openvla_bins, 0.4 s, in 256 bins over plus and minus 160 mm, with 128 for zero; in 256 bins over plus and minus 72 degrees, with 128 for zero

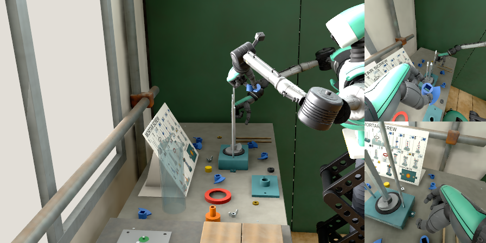R 279 3 2002, -4 98 -18, -98 -1 20, 27, tips 16 18 124, 15 76 126, 6 43 75, -10 40 66, -21 39 60. L 250 -134 1532, 55 61 57, 58 22 -78, 14, tips 15 -27 124, 15 -68 125, 7 -45 64, -10 -42 58, -22 -42 52. Base. Camera 795, -5 -95 -32

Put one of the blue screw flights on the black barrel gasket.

126 138 134 127 126 128 72 128 128 128 128 128 128 128 128 128 128 128 128 128 128 128 126 100 208 125 89 115 1 128 128 128 128 128 128 128 128 128 128 128 128 128 128 128 128 128 128
